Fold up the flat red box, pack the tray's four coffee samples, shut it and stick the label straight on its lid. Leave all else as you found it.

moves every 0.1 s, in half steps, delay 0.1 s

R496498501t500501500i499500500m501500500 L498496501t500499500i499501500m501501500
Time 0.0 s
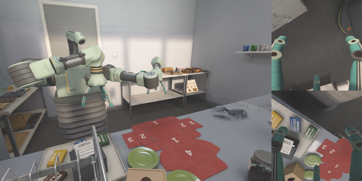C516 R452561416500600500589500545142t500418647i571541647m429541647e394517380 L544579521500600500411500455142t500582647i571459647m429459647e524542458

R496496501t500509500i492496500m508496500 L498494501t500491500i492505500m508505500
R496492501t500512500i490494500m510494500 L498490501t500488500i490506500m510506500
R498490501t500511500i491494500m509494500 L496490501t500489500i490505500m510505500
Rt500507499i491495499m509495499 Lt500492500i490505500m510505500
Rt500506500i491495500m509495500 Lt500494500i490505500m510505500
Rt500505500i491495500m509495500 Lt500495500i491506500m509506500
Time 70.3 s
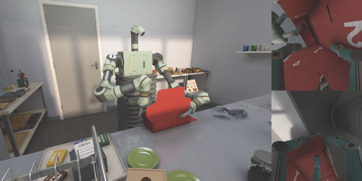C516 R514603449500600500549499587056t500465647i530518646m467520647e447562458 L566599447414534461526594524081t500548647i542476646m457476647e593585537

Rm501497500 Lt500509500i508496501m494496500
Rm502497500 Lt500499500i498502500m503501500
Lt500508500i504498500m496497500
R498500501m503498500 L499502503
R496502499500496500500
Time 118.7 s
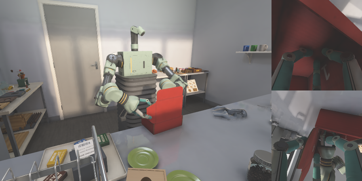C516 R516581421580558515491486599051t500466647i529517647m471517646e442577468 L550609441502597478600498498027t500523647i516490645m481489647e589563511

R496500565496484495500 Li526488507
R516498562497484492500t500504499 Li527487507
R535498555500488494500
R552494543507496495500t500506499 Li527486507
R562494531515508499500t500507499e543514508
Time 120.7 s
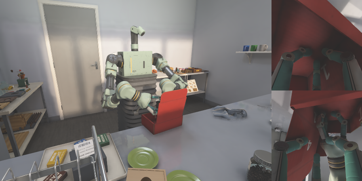C516 R535579430584554509513464592050t500468646i529517647m471517646e451583474 L550609441502597477600497498028t500523647i518489645m481489647e589563511

R498500501500498500500t500495501
R490500508496492499500 Li533484506
R481500518491484499500 Li534484506
R468502529484476497500
R457502535480468497500t500498500 L499518509t500503500i537483504m497498500
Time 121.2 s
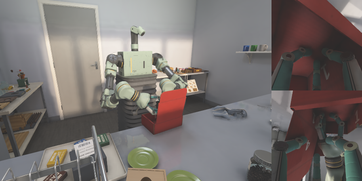C516 R533580432584554512508467594052t500465647i529517647m471517646e450583474 L550609441502597477600498498028t500523647i518489646m481489647e589563511

R450504533476464494500t500499500 L495504510i538482504
R445504530475464494500e462500505 L489484510i538482504
R440502539477472495500t500501500e454506514 L480456516i536483503
R437500548480480499500t500506500i495497500m504498500e446508521 L474428522
R442498546481492511500e442504517 L469404537i509495500
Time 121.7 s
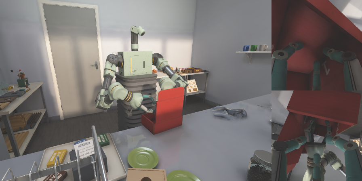C516 R522581439581554522485483597052t500465647i529517647m471517646e441584476 L548605442502598479600497498055t500526647i548475650m478487647e589561510

R453496536480504520500t500507499i495497500m504498500 L471392551t500515500i491502498m487493500
R468494522477512530500t500503499i499499499m501499500 L481404564503502501500t500524500i491502497m479488500
R477498513477516532500t500509497i490494496m509494497 L500422572504506501500t500521500i494501497
R483498506476516534500t500502500i499499500m502498500 L525446582507512502500
R486498503478516533500t500506498i491495497m508495497 L546464594508518504500e576476545
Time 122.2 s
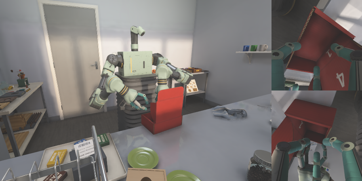C516 R513581445571570509491497600032t500475645i520511645m479512645e430583477 L544585454502598478600497496082t500548647i544475647m459476647e596548507

R489496504477516536500t500498501i501501501m499501501 L564476602510522505500m498499500e584486561
R489498504478516533500i503502501m498502501 L573480603512524504500e585490571
R489500504476516534500 L585480588511524502500e580486573
R490504501478516533500 L596480567511522502500e575490577
R494508502476516534500i502501501 L611480543511522502500e566494578
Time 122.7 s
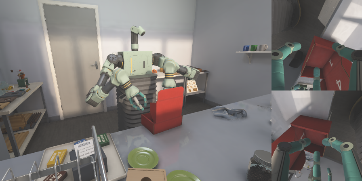C516 R509582444551585488502513599034t500474646i521512646m478513646e427575471 L559580473496599485598500479085t500550647i544475646m457475647e614543519

R499516503478516533500 L621480524511520502500e555494571
R509526501478516533500 L628478513510520503500
R515536499479516531500 L627478512510520503500
R518536498482514526500 L610480511507518502500
R515530499484512521500 L586484509507514502500
